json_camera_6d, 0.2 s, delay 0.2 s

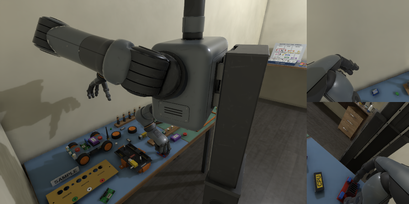R 44 262 880, 3 90 43, 76 26 -60, 19, tips 25 19 124, 26 73 125, 6 35 77, -12 33 68. L -297 -30 956, 4 91 42, 86 19 -48, 96, tips 17 13 122, 29 -106 123, 6 -107 125, -18 -107 121. Base. Camera 632, -4 -91 -42
{"right": {"position": [0.044, 0.262, 0.880], "rotation": [0.654, -0.339, 0.676, 0.756, 0.263, -0.600], "gripper": 0.019, "thumb": [0.025, 0.019, 0.124], "index": [0.026, 0.073, 0.125], "middle": [0.006, 0.035, 0.077], "ring": [-0.012, 0.033, 0.068]}, "left": {"position": [-0.297, -0.030, 0.956], "rotation": [0.514, -0.378, 0.770, 0.857, 0.189, -0.480], "gripper": 0.096, "thumb": [0.017, 0.013, 0.122], "index": [0.029, -0.106, 0.123], "middle": [0.006, -0.107, 0.125], "ring": [-0.018, -0.107, 0.121]}, "base": [0.000, 0.000, 0.000]}

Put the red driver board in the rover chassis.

{"right": {"position": [0.044, 0.262, 0.880], "rotation": [0.654, -0.339, 0.676, 0.756, 0.263, -0.600], "gripper": 0.000, "thumb": [0.025, 0.032, 0.124], "index": [0.025, 0.061, 0.125], "middle": [0.006, 0.035, 0.076], "ring": [-0.012, 0.033, 0.067]}, "left": {"position": [-0.296, -0.030, 0.956], "rotation": [0.514, -0.378, 0.770, 0.857, 0.190, -0.480], "gripper": 0.096, "thumb": [0.017, 0.013, 0.122], "index": [0.029, -0.106, 0.123], "middle": [0.006, -0.107, 0.125], "ring": [-0.018, -0.107, 0.121]}, "base": [0.000, 0.000, 0.000]}
